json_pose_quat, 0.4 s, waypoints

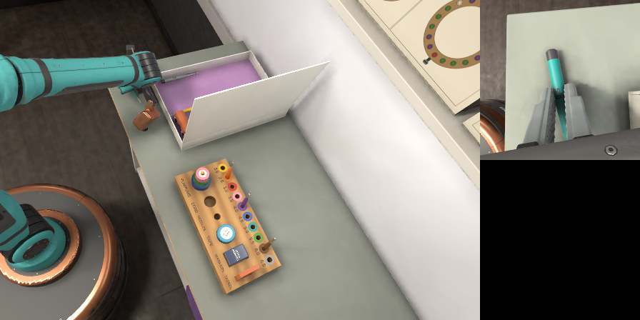R 570 188 797, 3 50 -87, 100 -7 0, 12. Camera 230 -516 1743, 43 25 -87, 74 -64 18
{"arm": {"position": [0.570, 0.188, 0.797], "rotation": [0.177, -0.705, -0.660, -0.188], "gripper": 0.012}}

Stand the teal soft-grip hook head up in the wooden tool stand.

{"arm": {"position": [0.543, 0.146, 0.824], "rotation": [0.131, -0.678, -0.695, -0.199], "gripper": 0.009}}
